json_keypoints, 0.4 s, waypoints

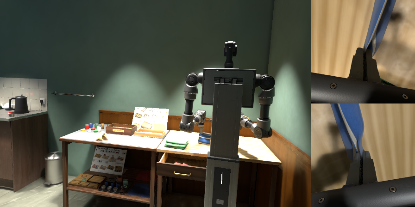R 458 -110 918, 36 7 -93, 93 3 36, 3. L 450 194 918, 36 -3 -93, -93 -3 -36, 3. Base. Camera -1644 58 1423, 95 28 -12, 28 -96 3
{"right": {"points": [415.9, -119.1, 1030.3, 447.9, -110.5, 914.4, 469.1, -109.9, 922.6]}, "left": {"points": [406.3, 196.9, 1030.2, 439.2, 193.3, 914.2, 460.7, 193.9, 922.6]}, "base": [0.0, 0.0, 0.000]}

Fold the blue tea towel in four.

{"right": {"points": [385.6, -119.7, 999.2, 421.3, -111.2, 884.3, 443.1, -110.5, 893.6]}, "left": {"points": [376.3, 196.7, 999.4, 412.4, 192.4, 884.4, 434.0, 193.1, 893.6]}}
